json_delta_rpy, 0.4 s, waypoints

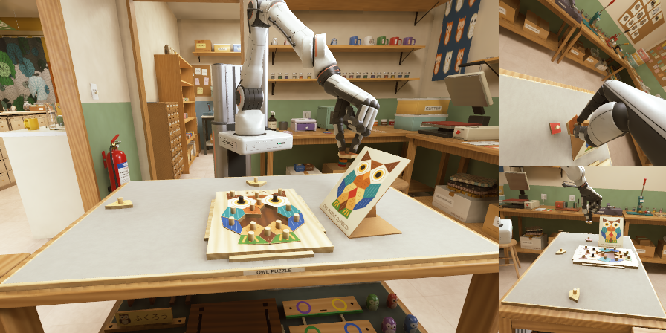R 664 1 990, 5 -15 -99, 85 52 -3, 1, tips 21 48 177, 23 77 179, 9 63 91, -14 59 81, -31 58 74. Base. Camera 1107 -564 1119, -85 45 -27, 48 88 -1

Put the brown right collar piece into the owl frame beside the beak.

{"arm": {"position": {"x": -22.7, "y": -64.5, "z": -3.9}, "rotation": {"roll": -0.9, "pitch": 1.7, "yaw": -25.9}, "grip": 0.00, "thumb": {"thumb_x": 1.4, "thumb_y": 9.7, "thumb_z": -2.3}, "index": {"index_x": 1.2, "index_y": -8.3, "index_z": -2.3}, "middle": {"middle_x": 0.0, "middle_y": 0.0, "middle_z": -0.1}, "ring": {"ring_x": 0.0, "ring_y": -0.4, "ring_z": 0.2}, "little": {"little_x": 0.8, "little_y": -0.4, "little_z": 0.8}}, "base": {"forward": -0.1, "left": 0.0, "turn_left": 0.0}}
